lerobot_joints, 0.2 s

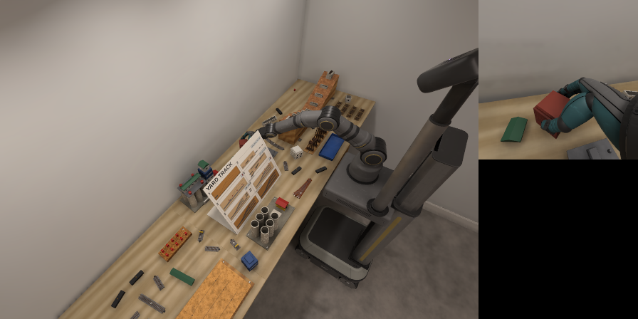R joints -19 49 -9 80 -21 4 87, 685 152 78, 33 53 -78, 81 -59 -6, 54, tips 13 10 105, 18 80 107, 3 73 105. Torso joints 572. Base. Camera 52 912 1091, 44 -48 -76, -80 -60 -8
{"j1.pos": -18.7, "j2.pos": 49.2, "j3.pos": -8.8, "j4.pos": 79.6, "j5.pos": -21.1, "j6.pos": 3.6, "j7.pos": 86.7, "grip.pos": 67, "thumb_x.pos": 13.0, "thumb_y.pos": 9.7, "thumb_z.pos": 104.6, "index_x.pos": 17.6, "index_y.pos": 79.9, "index_z.pos": 107.0, "middle_x.pos": 2.8, "middle_y.pos": 72.7, "middle_z.pos": 105.3, "t1.pos": 572.2, "forward.pos": 0.0, "left.pos": 0.0, "turn_left.pos": 0.0}

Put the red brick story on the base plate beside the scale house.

{"j1.pos": -13.6, "j2.pos": 40.4, "j3.pos": -1.3, "j4.pos": 78.8, "j5.pos": -20.9, "j6.pos": 13.3, "j7.pos": 81.2, "grip.pos": 47, "thumb_x.pos": 12.8, "thumb_y.pos": 17.0, "thumb_z.pos": 103.9, "index_x.pos": 17.6, "index_y.pos": 77.3, "index_z.pos": 107.4, "middle_x.pos": 3.9, "middle_y.pos": 64.3, "middle_z.pos": 104.3, "t1.pos": 572.2, "forward.pos": 0.0, "left.pos": -0.1, "turn_left.pos": 0.0}
